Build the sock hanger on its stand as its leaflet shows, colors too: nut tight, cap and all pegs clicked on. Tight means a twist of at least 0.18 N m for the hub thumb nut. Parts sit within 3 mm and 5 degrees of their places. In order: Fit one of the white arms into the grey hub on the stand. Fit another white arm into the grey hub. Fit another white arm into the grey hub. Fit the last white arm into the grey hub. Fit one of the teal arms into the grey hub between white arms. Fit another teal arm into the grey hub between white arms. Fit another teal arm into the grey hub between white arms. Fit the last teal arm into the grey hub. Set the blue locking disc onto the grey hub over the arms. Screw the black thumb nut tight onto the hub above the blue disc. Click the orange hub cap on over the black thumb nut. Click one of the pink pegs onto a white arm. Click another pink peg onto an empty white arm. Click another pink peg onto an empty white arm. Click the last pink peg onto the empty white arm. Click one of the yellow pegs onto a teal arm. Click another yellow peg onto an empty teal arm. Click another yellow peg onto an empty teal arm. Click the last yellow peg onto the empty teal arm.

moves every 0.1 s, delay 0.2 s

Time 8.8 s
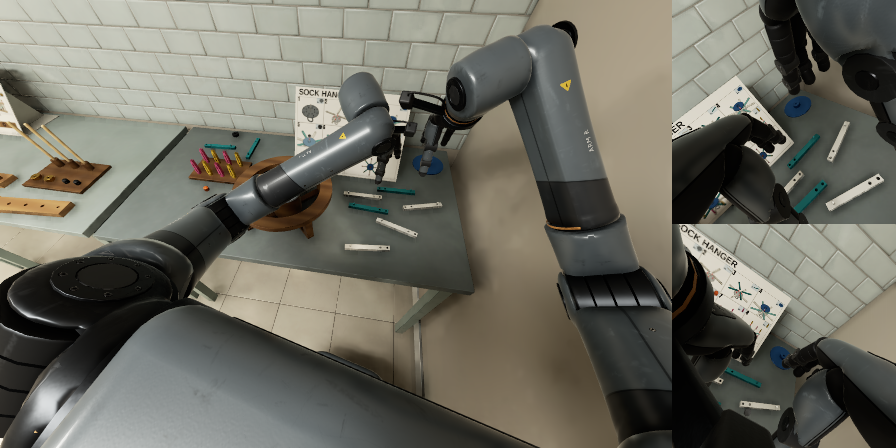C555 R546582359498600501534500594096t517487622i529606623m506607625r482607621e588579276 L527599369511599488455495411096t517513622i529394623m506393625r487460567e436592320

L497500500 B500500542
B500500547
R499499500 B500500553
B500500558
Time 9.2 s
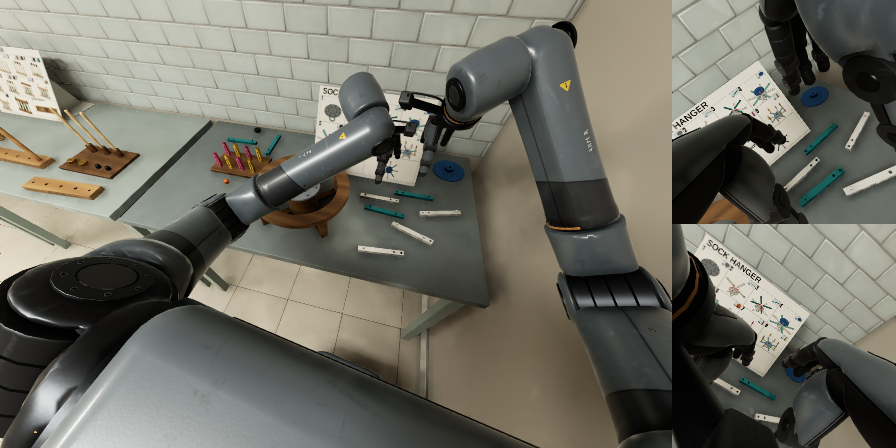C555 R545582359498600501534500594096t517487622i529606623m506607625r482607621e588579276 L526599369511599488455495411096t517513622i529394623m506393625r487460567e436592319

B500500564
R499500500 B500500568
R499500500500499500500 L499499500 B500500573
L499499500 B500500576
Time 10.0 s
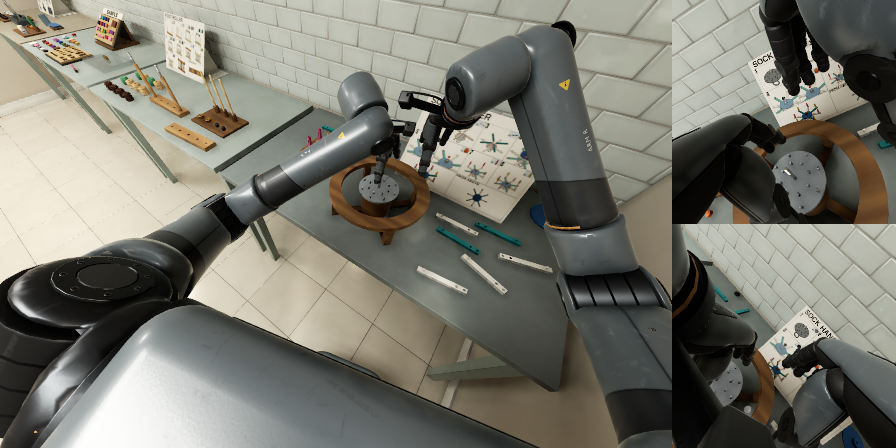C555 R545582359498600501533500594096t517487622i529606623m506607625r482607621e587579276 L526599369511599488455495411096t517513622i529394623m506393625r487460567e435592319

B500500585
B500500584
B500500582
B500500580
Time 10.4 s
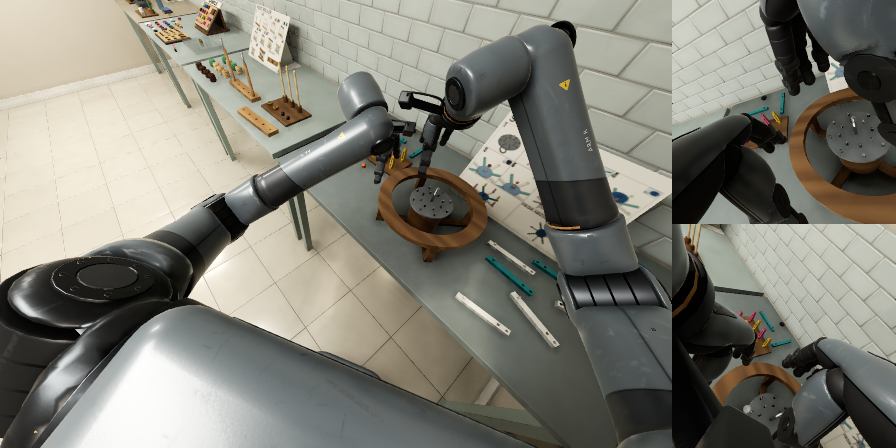C555 R545582359498600500533500594096t517487622i529606623m506607625r482607621e588579276 L526599369511599488455495411096t517513622i529394623m506393625r487460567e435592319

B500500578
B500500574
B500500570
B500500565
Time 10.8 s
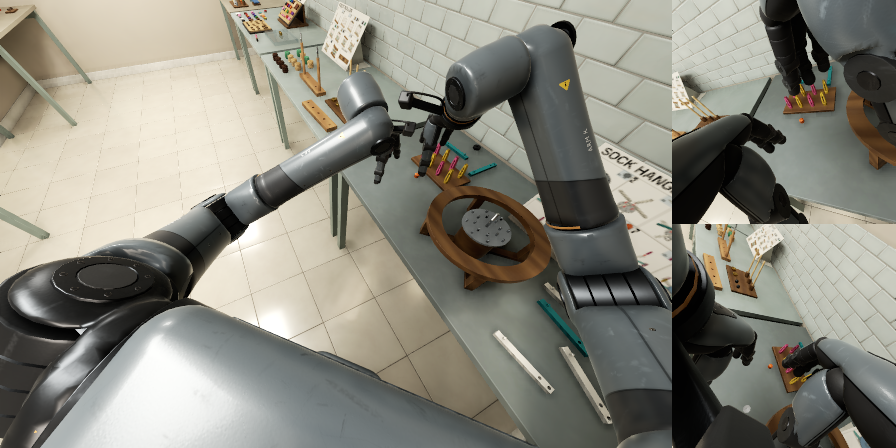C555 R545582359498600500533500594096t517487622i529606623m506607625r482607621e588579276 L526599369511599488455495411096t517513622i529394623m506393625r487460567e436592319

B500500560
B500500554
L501500499 B500500548
B500500542
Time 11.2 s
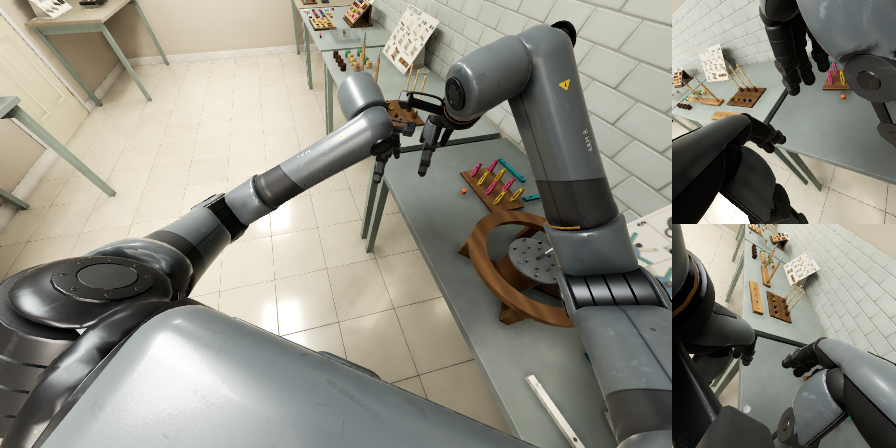C555 R545582359498600501533500594096t517487622i529606623m506607625r482607621e588579276 L526599369512599488455495411096t517513622i529394623m506393625r487460567e436592319

R501500499 B500500535
B500500527
B500500520
R502500499 B500500513
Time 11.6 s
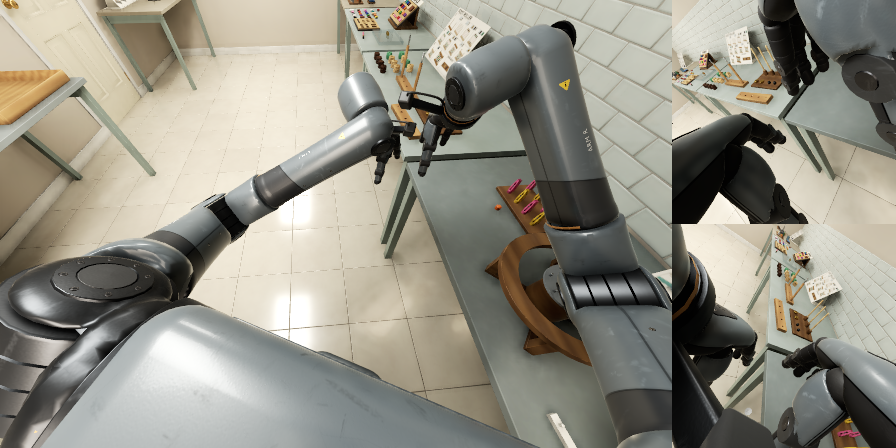C555 R545582359498600501533500594096t517487622i529606623m506607625r482607621e588579276 L526599369512599488455495411096t517513622i529394623m506393625r487460567e436592319

R502500499500501500500 L502500499
B504500500
B512500499
B522500500
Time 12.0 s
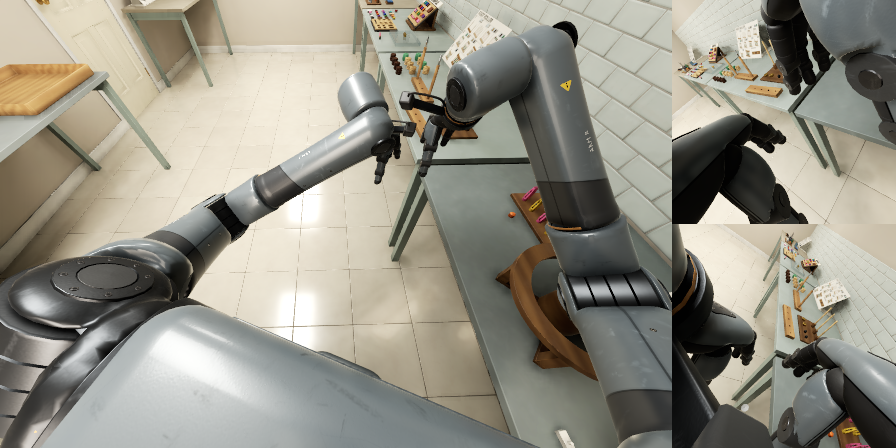C555 R546582359498600501534500594096t517487622i529606623m506607625r482607621e588579275 L527599369512599488455495411096t517513622i529394623m506393625r487460567e436592319

R501502504 L501502504 B532500500
B540500500
B547500500
B553500500
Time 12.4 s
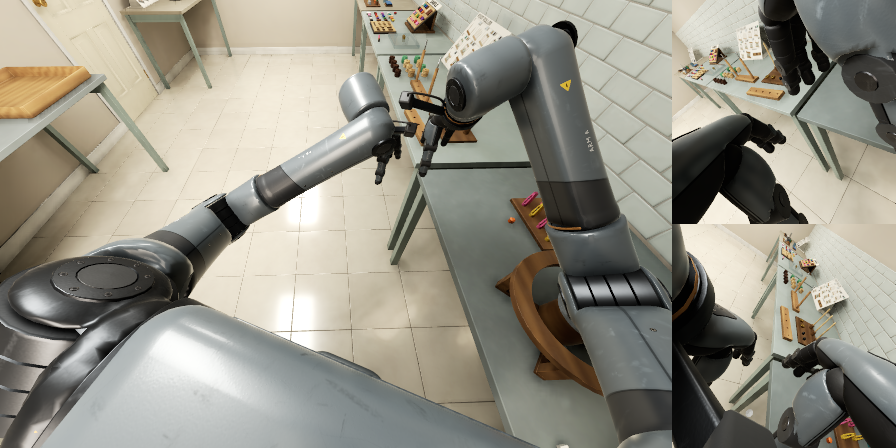C554 R546582359498600501534500594096t517487622i529606623m506607625r482607621e588579277 L527599369512599489455495411096t517513622i529394623m506393625r487460567e436592320

B558500500
B562500500
B565500500
B565500500
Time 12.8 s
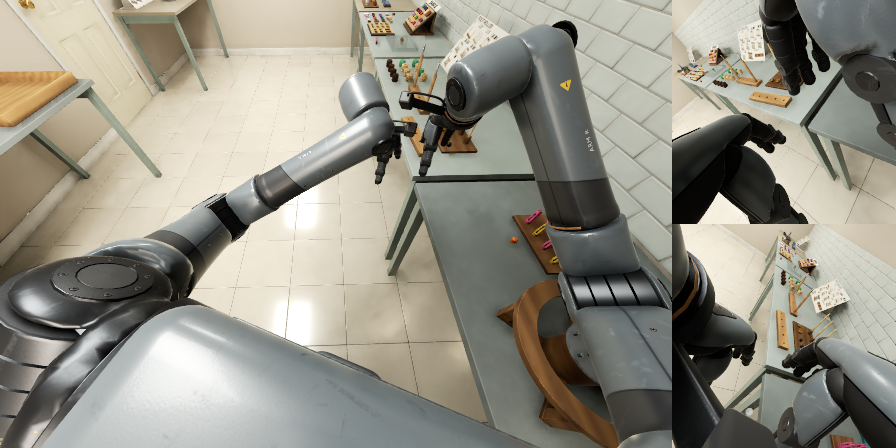C555 R546582359498600501534500594096t517487622i529606623m506607625r482607621e588579276 L527599369511599489455495411096t517513622i529394623m506393625r487460567e436592320

B564500500
B561500500
B557500500
B553500500
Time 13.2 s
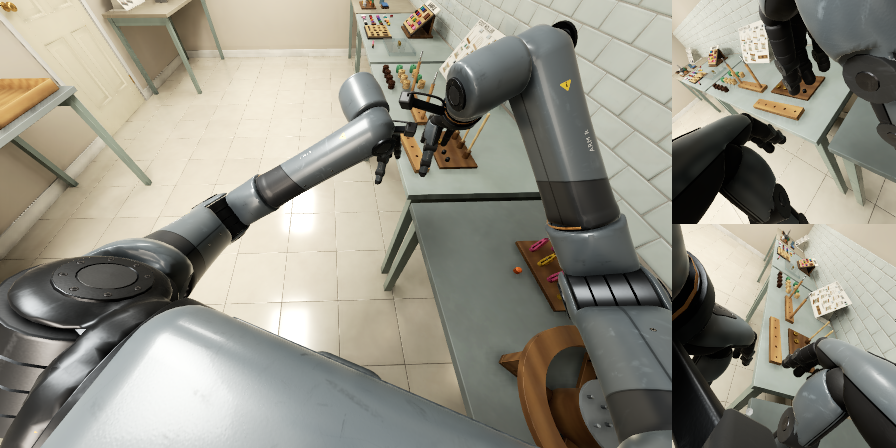C555 R546582359498600500534500594096t517487622i529606623m506607625r482607621e588579275 L527599369511599488455495411096t517513622i529394623m506393625r487460567e436592319

B547500500
B539500500
B530500500
B521500500
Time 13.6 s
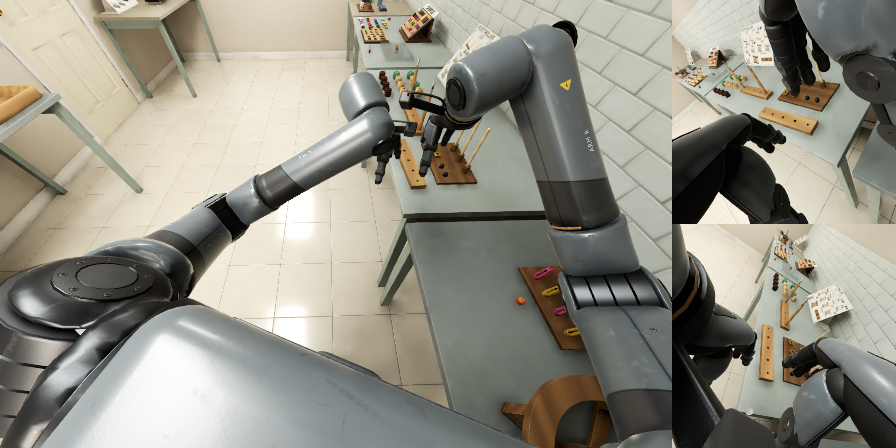C555 R546582359498600500534500594096t517487622i529606623m506607625r482607621e588579275 L527599369511599488455495411096t517513622i529394623m506393625r487460567e436592319

B512500500
B504500498
B500500493
B499500485
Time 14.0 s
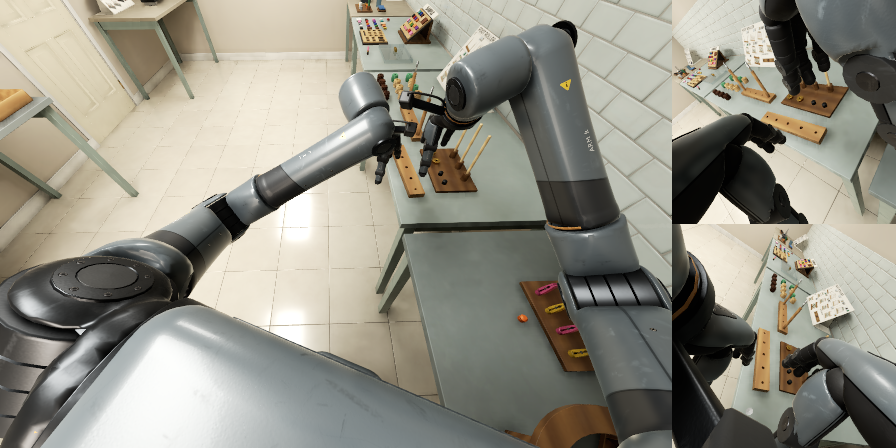C555 R545583359498600500534500594096t517487622i529606623m506607625r482607621e588579275 L527599369511599488455494411096t517513622i529394623m506393625r487460567e436592319

B499500475
R502500500 L502500500 B500500466
R503500500 B500500458
B500500452
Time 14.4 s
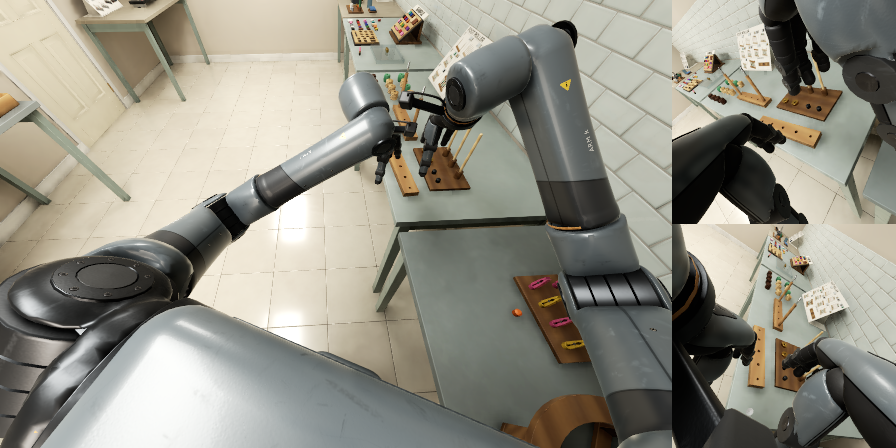C555 R546582359498600501534500594096t517487622i529606623m506607625r482607621e588579276 L527599369512599488455495411096t517513622i529394623m506393625r487460567e436592319

L501500499 B500500445
B500500440
R501500499 B500500434
B500500429
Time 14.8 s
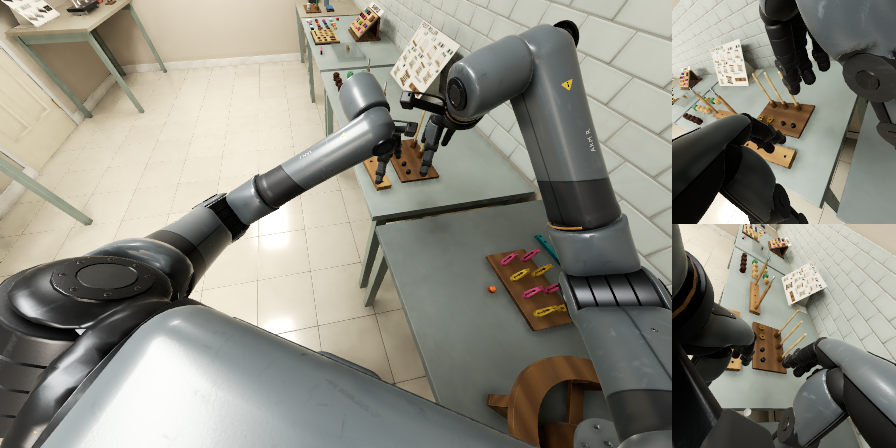C555 R546582359498600501534500594096t517487622i529606623m506607625r482607621e588579275 L527599369511599488455495411096t517513622i529394623m506393625r487460567e436592319

B500500425
L501499499 B500500422
B500500419
B500500417
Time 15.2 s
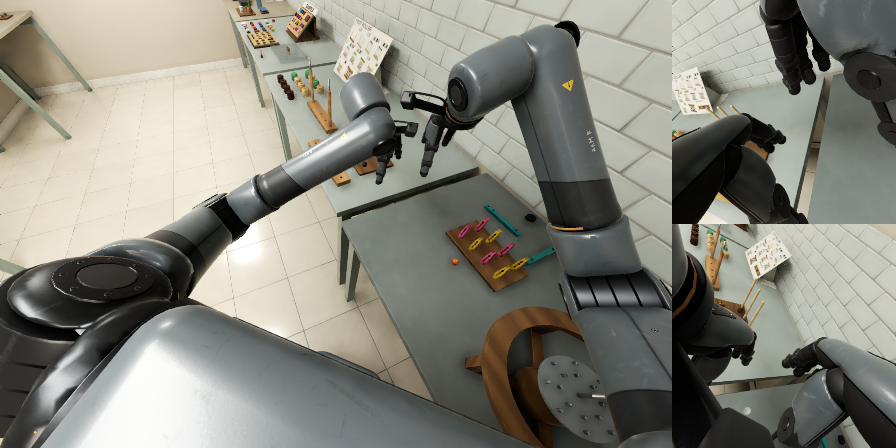C555 R546582359498600500534500594096t517487622i529606623m506607625r482607621e588579275 L527599369511599488455495411096t517513622i529394623m506393625r487460567e436592319

B500500417
B500500417
B500500419
B500500421
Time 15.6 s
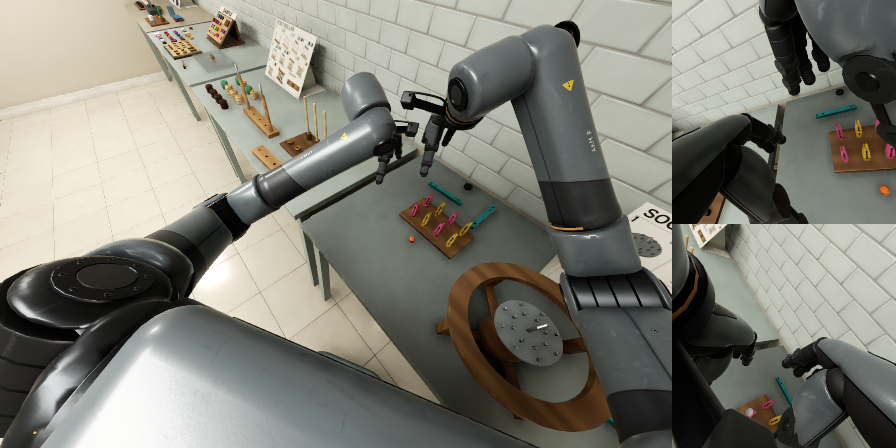C555 R546582359498600500534500594096t517487622i529606623m506607625r482607621e588579275 L527599369511599488455495411096t517513622i529394623m506393625r487460567e436592319

B500500425
B500500428
B500500434
L499500500 B500500440
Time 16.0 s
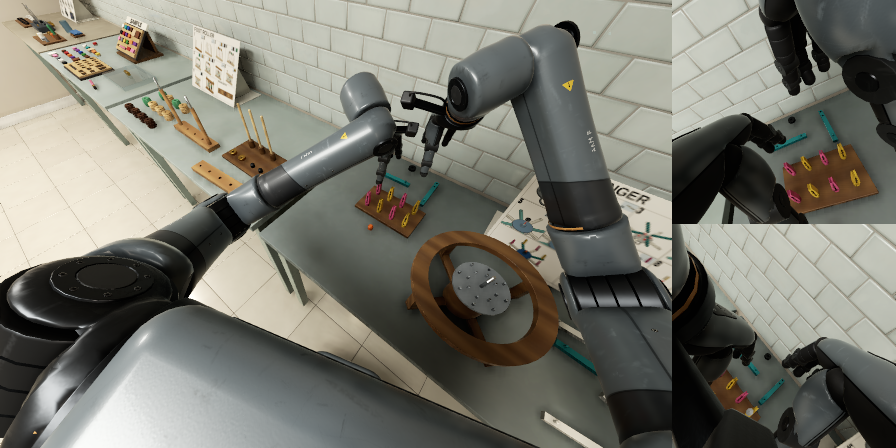C555 R546582359498600501534500594096t517487622i529606623m506607625r482607621e588579275 L527599369511599488455495411096t517513622i529394623m506393625r487460567e436591319

B500500446
B500500453
R499500500 B500500460
L499500500 B500500468
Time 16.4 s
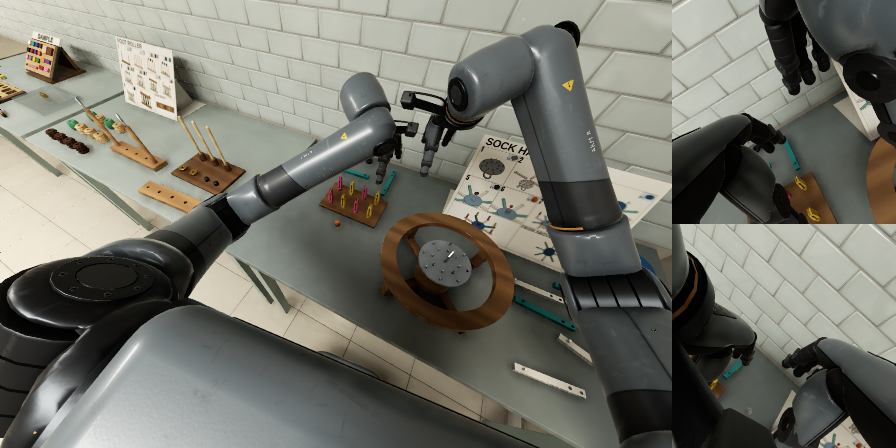C555 R546582359498600501534500594096t517487622i529606623m506607625r482607621e588579275 L527599369511599488455495411096t517513622i529394623m506393625r487460567e436592319

R498500500 B500500476
L498500500 B500500485
R498499501 B500500493
hold
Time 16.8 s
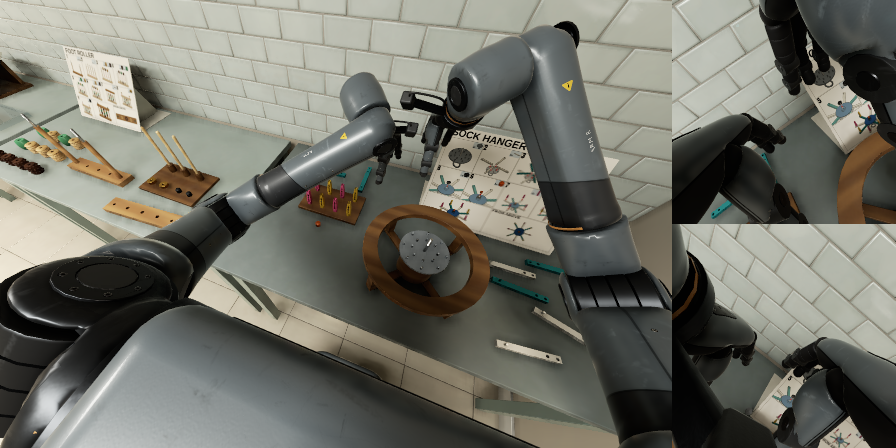C555 R546582359498600501534500594096t517487622i529606623m506607625r482607621e588579276 L527599369511599488455495411096t517513622i529394623m506393625r487460567e436592319

R499500500
hold
L500499500
hold
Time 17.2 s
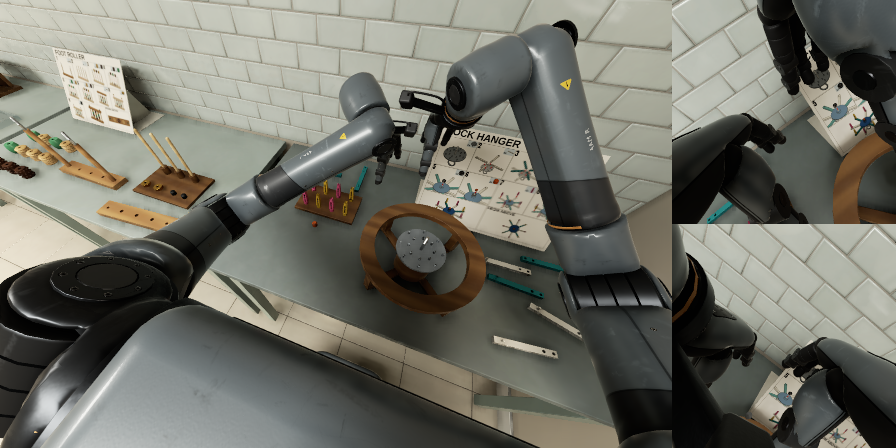C555 R546582359498600501534500594096t517487622i529606623m506607625r482607621e588579276 L527599369511599488455495411096t517513622i529394623m506393625r487460567e436592319

hold
hold
L489500504
L477499507
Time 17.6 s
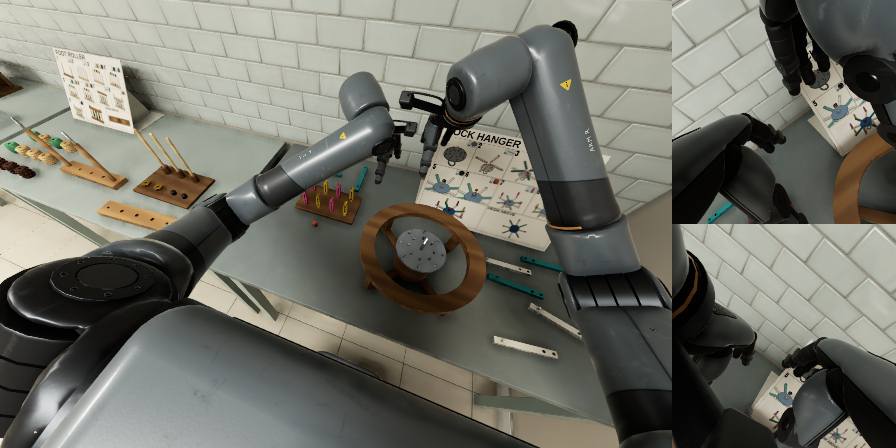C555 R546582359498600501534500594096t517487622i529606623m506607625r482607621e588579276 L527599369511599488455495411096t517513622i529394623m506393625r487460567e436592319

L465492507501499501500
L455485505
L446481501502498502500
L440479497503497504500
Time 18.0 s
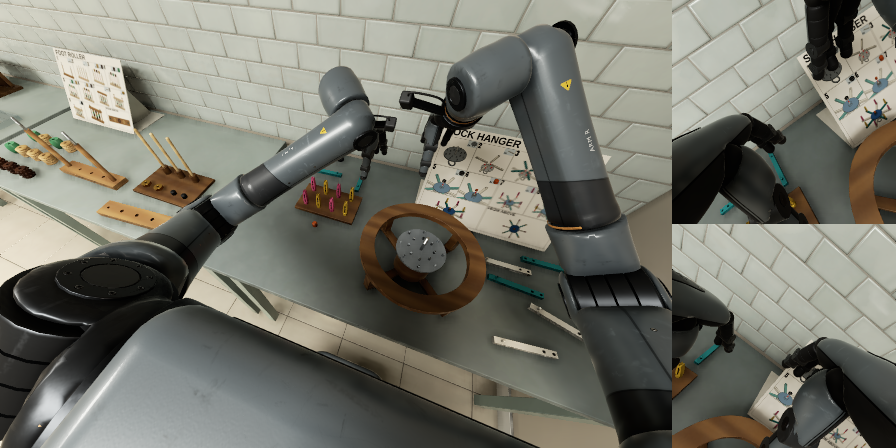C555 R546582359498600501534500594096t517487622i529606623m506607625r482607621e588579275 L515597371511599490456495410096t517513622i529394623m506393625r487460567e430592318

L438479495503497504500
L437480495503497504500
L437480496503497504500
L438479496502497504500
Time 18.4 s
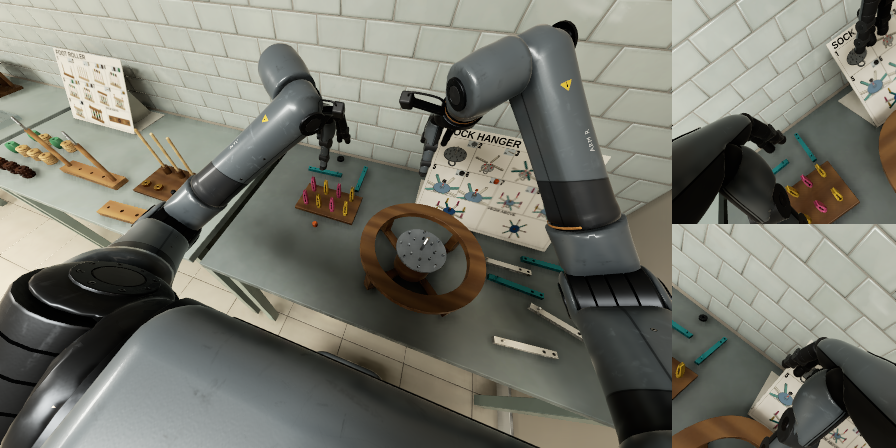C555 R546582359498600501534500594096t517487622i529606623m506607625r482607621e588579276 L489588371507600494459498409096t517513622i529394623m506393625r487460567e414590312

L442479496502497504500
L448479496502498504500
L461480497501498503500
L476482498500499502500e488488496
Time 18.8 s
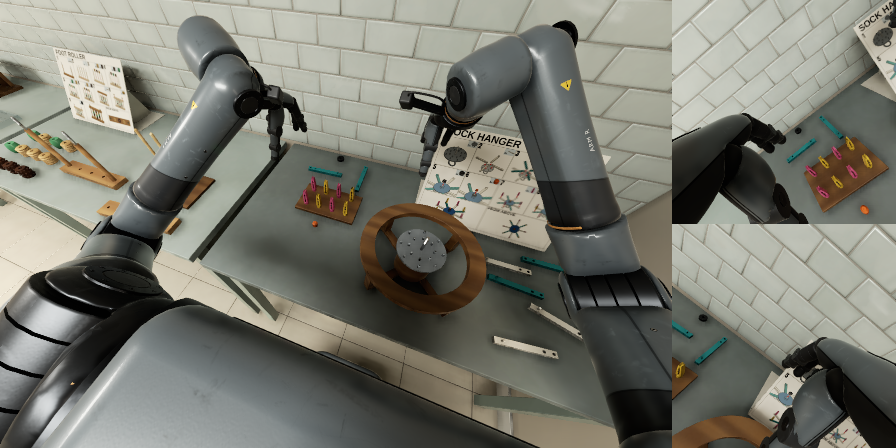C555 R546582359498600501534500594096t517487622i529606623m506607625r482607621e588579276 L463579369503600499464500407096t517513622i529394623m506393625r487460567e400588303

L489489499e490488498
L497496500500500501500e496495500
hold
hold
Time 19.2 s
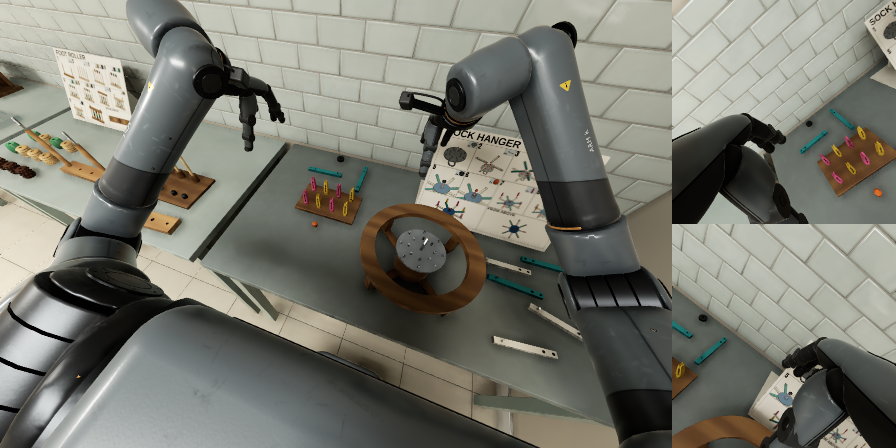C555 R546582359498600501534500594096t517487622i529606623m506607625r482607621e588579276 L453573368500600500465500406096t517513622i529394623m506393625r487460567e394584300

L500500500
Rr500499500
Rr502480501
Rr504449488
Rr505439458
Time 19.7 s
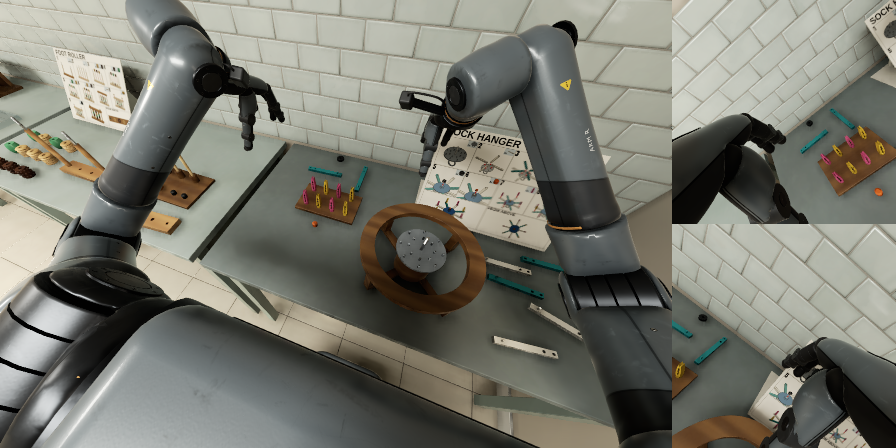C555 R546582359498600501534500594096t517487622i529606623m506607625r482605621e588579276 L453573369500600500465500406096t517513622i529394623m506393625r487460567e394584300

Rr503460449
Rr500487463
hold
Rr500500495
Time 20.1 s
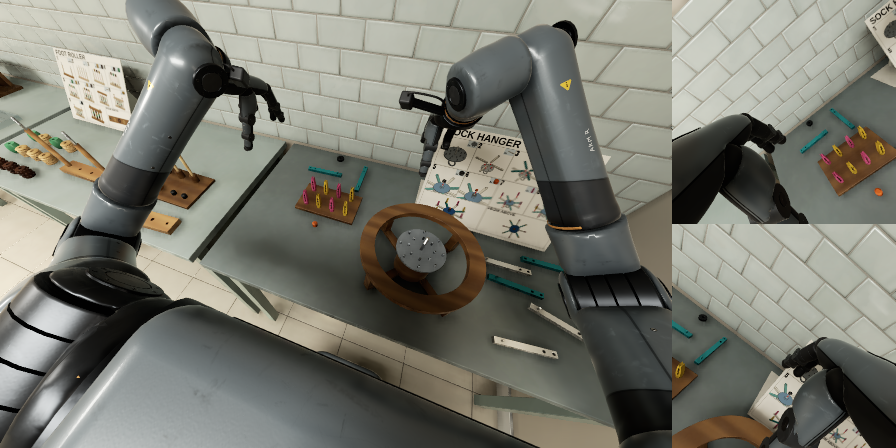C555 R546582359498600501534500594096t517487622i529606623m506607625r487540576e588579276 L453573369500600500465500406096t517513622i529394623m506393625r487460567e394584300

hold
R499500500500500501500
R497501500501501503500
R495502499501501506500e502503497
R493502499502502509500e503503496
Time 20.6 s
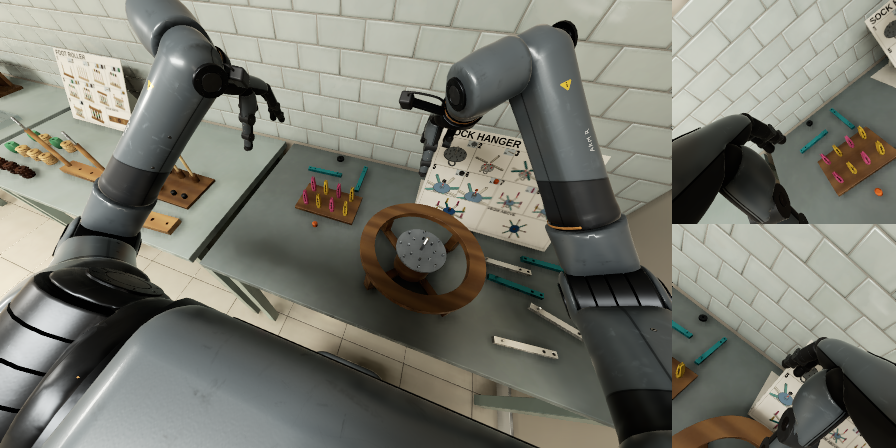C555 R545582359498600501534500594096t517487622i529606623m506607625r487540567e588579276 L453573369500600500465500406096t517513622i529394623m506393625r487460567e394584300

R490503499503503512500e503505494
R487503498503504516500e503508492
R485502497502505520500e504509491
R483500496502506523500e504510490
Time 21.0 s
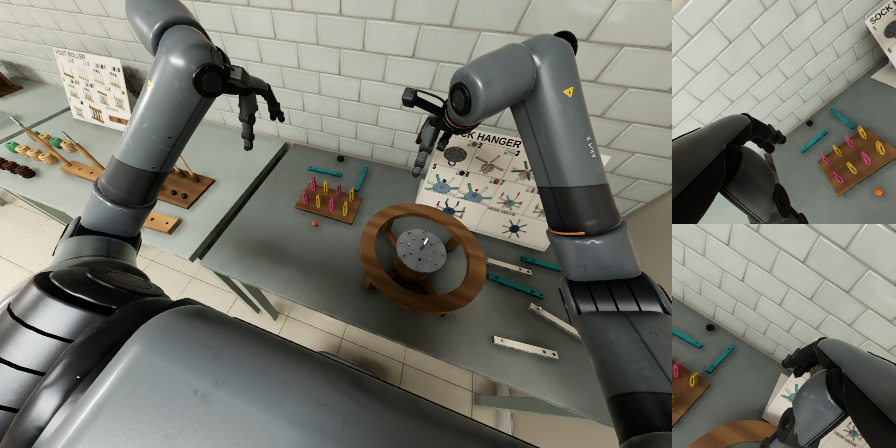C555 R542583359485599504537502593096t517487622i529606623m506607625r487540567e589581274 L453573369500600500465500406096t517513622i529394623m506393625r487460567e394584300

R481499495501508526500e505511487
R480496493500509530500e505512486
R480492491499510534500e505514484
R481489490496511537500e505515482
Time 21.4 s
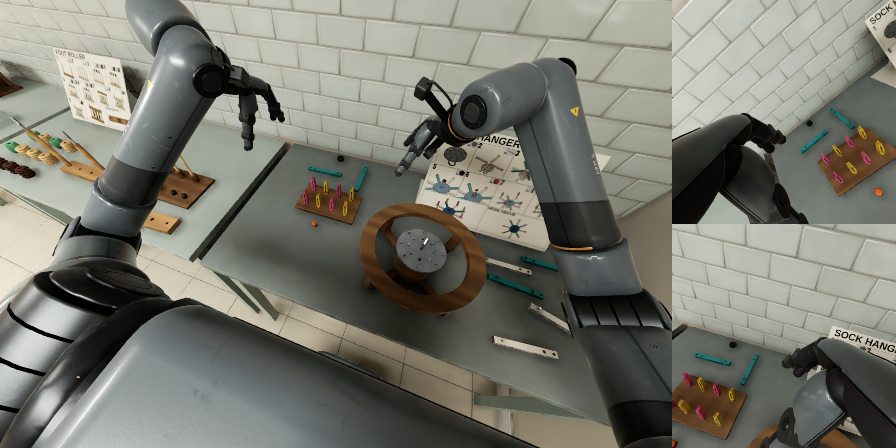C555 R533583357453588510543513589096t517487622i529606623m506607625r487540567e591585269 L453573369500600500465500406096t517513622i529394623m506393625r487460567e394584300

R484484490494512540500e505514480
R488480489491513543500e505514478
R492476487488514546500e505515476
R498473487485514549500e505515475
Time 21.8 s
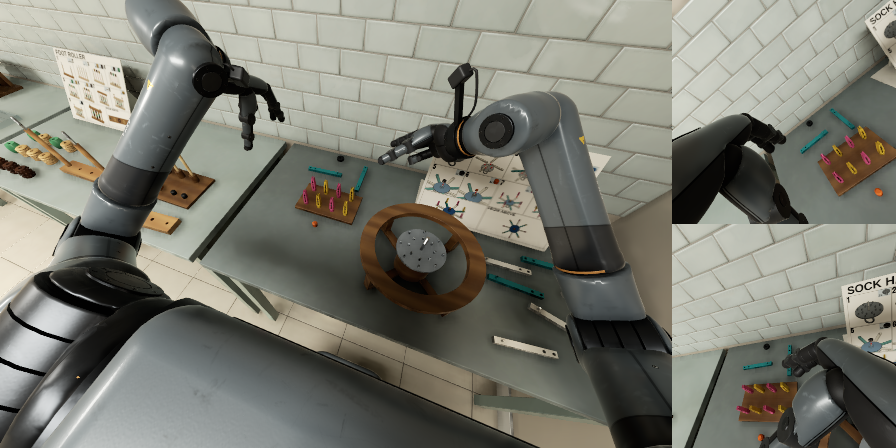C555 R523577354416552518543542580096t517487622i529606623m506607625r487540567e593591262 L453573369500600500465500406096t517513622i529394623m506393625r487460567e394584300

R505471488482513552500e504515473
R513470489478513553500e503514472
R521471489475512555500e503513470
R529473491474510557500e502512469
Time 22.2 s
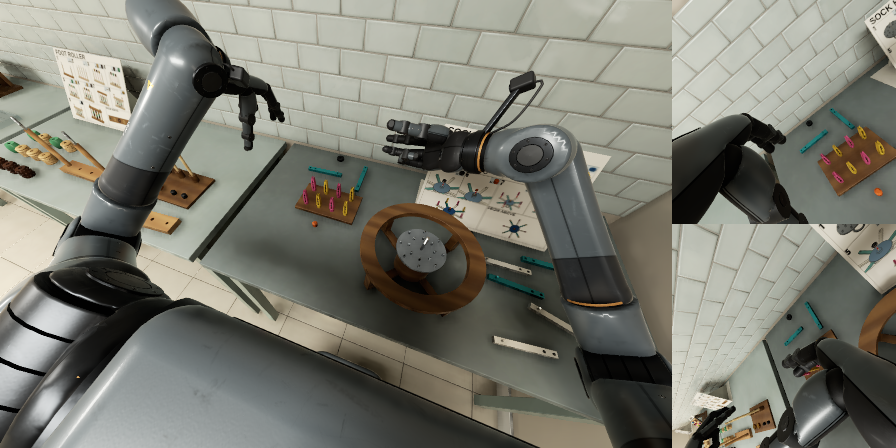C555 R522563349406489533512579560096t517487622i529606623m506607625r487540567e595597251 L453573369500600500465500406096t517513622i529394623m506393625r487460567e394584300

R537475493472509560500e502511469
R544477495471508563500e501509468
R554480497472508566500e500508468
R564484499474508568500e500506469
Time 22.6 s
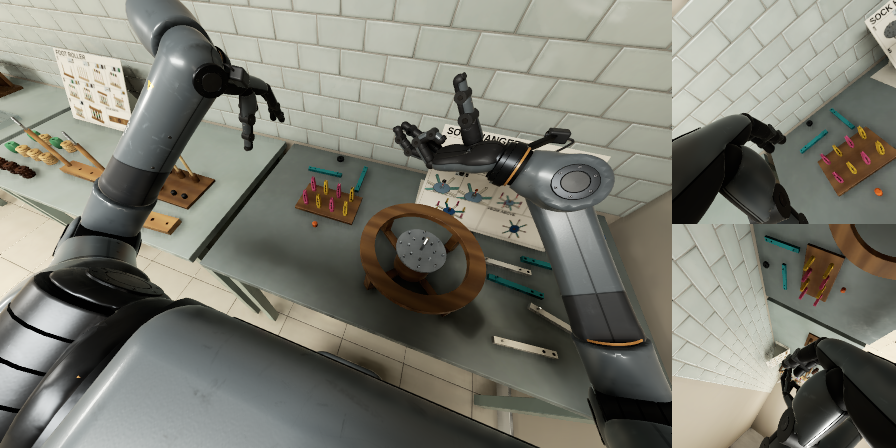C555 R535549346448442562446579528096t517487622i529606623m506607625r487540567e597602238 L453573369500600500465500406096t517513622i529394623m506393625r487460567e394584300

R570491500477508569500e500505472
R573499500480510567500
R575508498482511564500
R575514495486513559500
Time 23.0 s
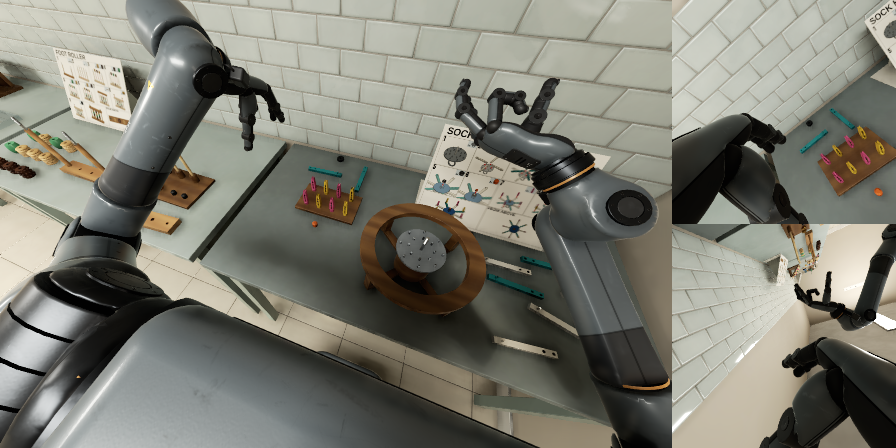C555 R565543346516455588402503519096t517487622i529606623m506607625r487540567e598603225 L453573369500600500465500406096t517513622i529394623m506393625r487460567e394584300

R574518491488516551500e498501483
R570521487489517544500e499499485
R564527484488517538500e501498486
R559534479486517534500e501498485
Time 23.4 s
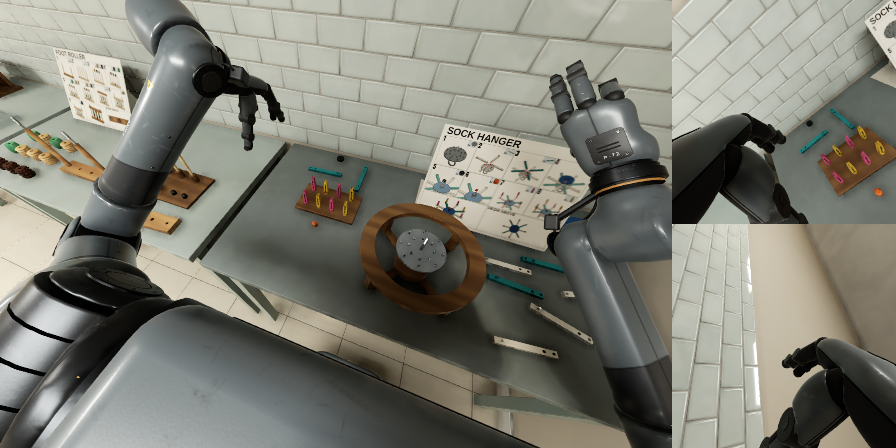C555 R599550344551509586439434543096t517487622i529606623m506607625r487540567e599603215 L453573369500600500465500406096t517513622i529394623m506393625r487460567e394584300

R552543473484517532500e499498483
R545549467482517531500e498497481
R537552462481517529500e497497480
R528551458482516527500
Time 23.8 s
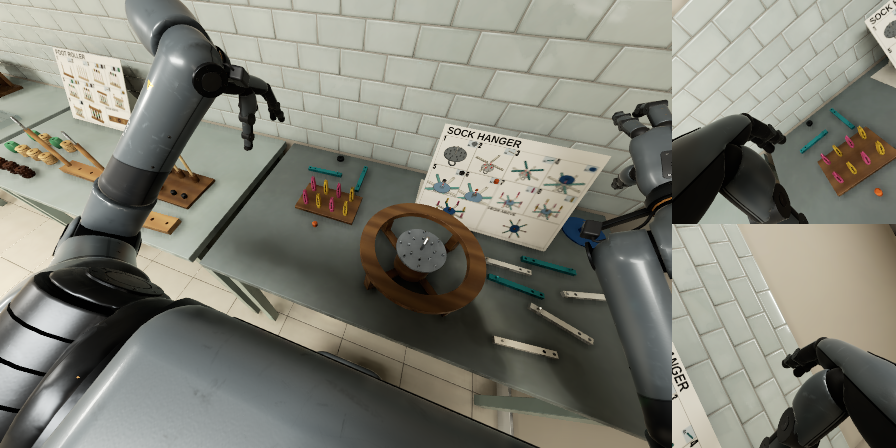C555 R624567334552554566493426566096t517487622i529606623m506607625r487540567e599601208 L453573368500600500465500406096t517513622i529394623m506393625r487460567e394584300

R520547458483514524500
R513542459483513521500
R508536461484511519500
R504530464486509517500
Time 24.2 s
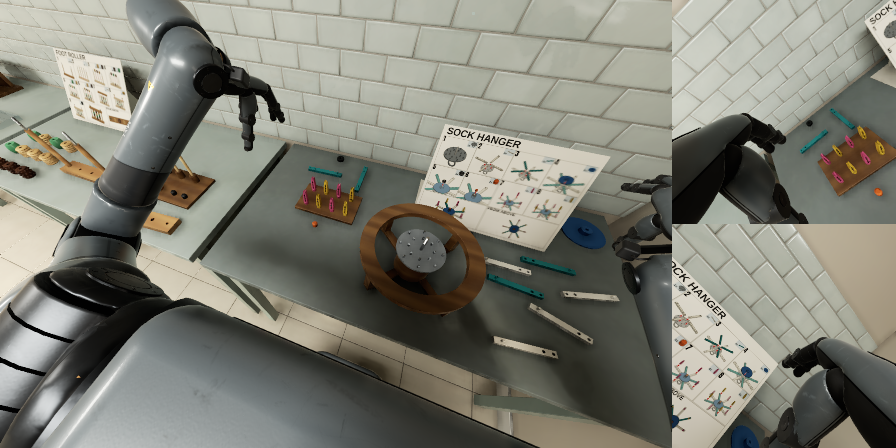C555 R637591316534586537536452580096t517487622i529606623m506607625r487540567e597600199 L453573369500600500465500406096t517513622i529394623m506393625r487460567e394584300

R501524467488508514500
R499519472490507511500
R498515478491505509500
R498510483493503507500e502495493
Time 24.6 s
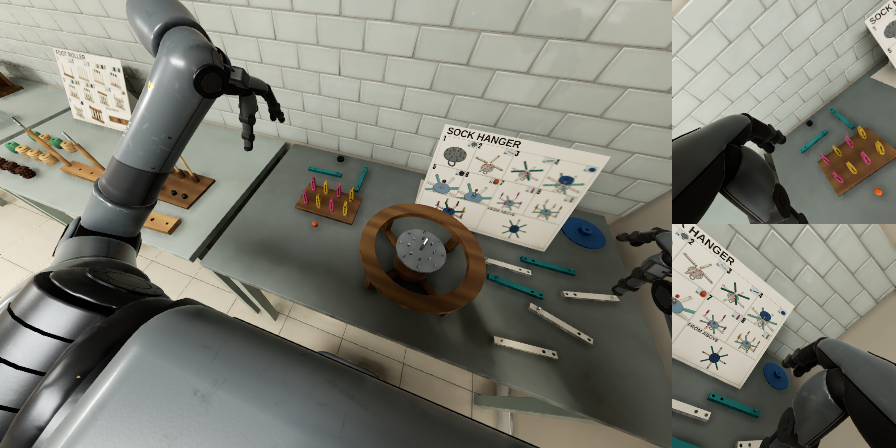C555 R638605299514598514557480580096t517487622i529606623m506607625r487540567e596599192 L453573369500600500465500406096t517513622i529394623m506393625r487460567e394584300

R498507489495502505500
R499503494
hold
hold
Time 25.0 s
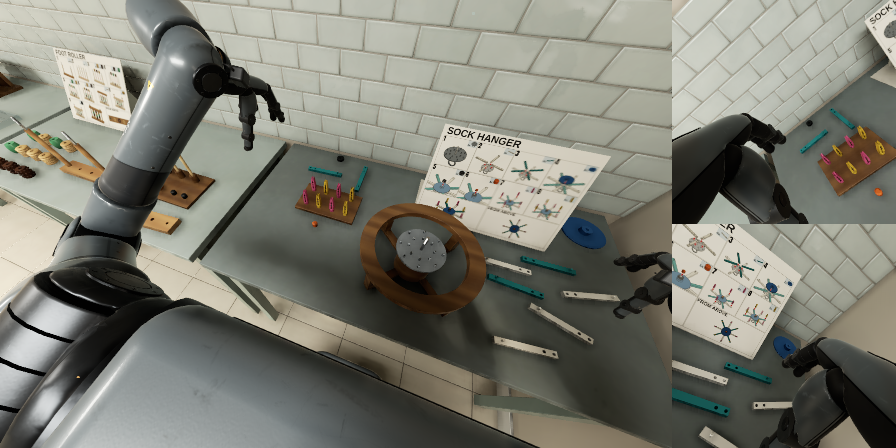C555 R636610290503600504563495578096t517487622i529606623m506607625r487540567e595597189 L453573369500600500465500406096t517513622i529394623m506393625r487460567e394584300

R500503501t500501500i500499500m500499500
R500509501t500506502i499494501m500493500
R500522500t500512502i499489501m500488500
R500536499500501500500t500514501i499486501m500488500
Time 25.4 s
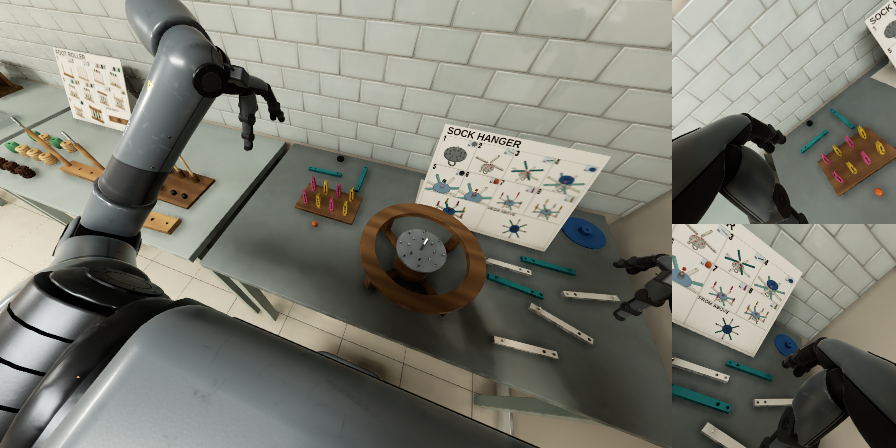C555 R636611290503600503563496578096t517487622i529605624m506607625r487540567e595597189 L453573369500600500465500406096t517513622i529394623m506393625r487460567e394584300

R500548500t500511500i499488500m500488500
R500554501t500509499i499489500m500488500
R500553500t500511500i499489500m500488500
R500547500500500500500t500513500i499488500m500488500
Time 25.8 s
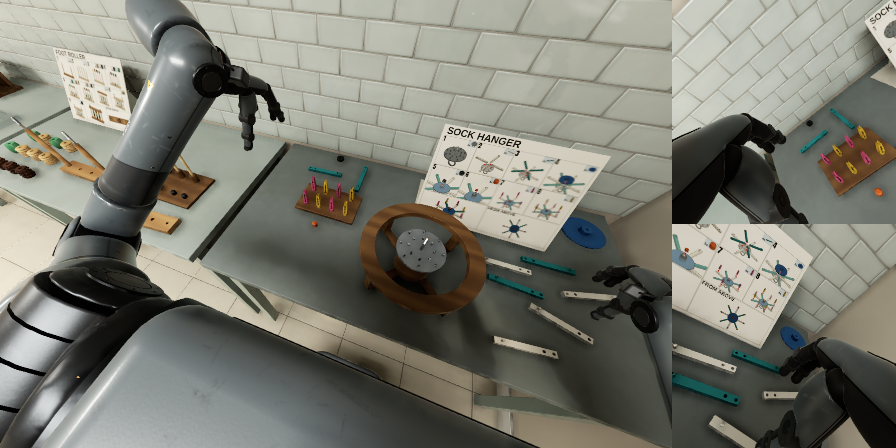C555 R636625290502600503564496577073t517502624i527590625m506592625r487540567e590601187 L453573369500600500465500406096t517513622i529394623m506393625r487460567e394584300

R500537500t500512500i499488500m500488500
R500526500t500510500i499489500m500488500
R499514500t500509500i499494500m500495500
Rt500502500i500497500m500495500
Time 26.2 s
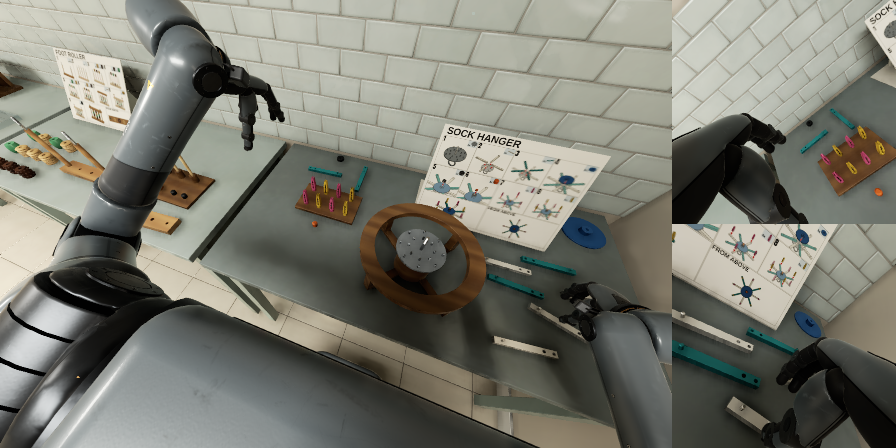C555 R636646290502600503564497577043t517516624i526575625m506577625r487540567e585605187 L453573369500600500465500406096t517513622i529394623m506393625r487460567e394584300

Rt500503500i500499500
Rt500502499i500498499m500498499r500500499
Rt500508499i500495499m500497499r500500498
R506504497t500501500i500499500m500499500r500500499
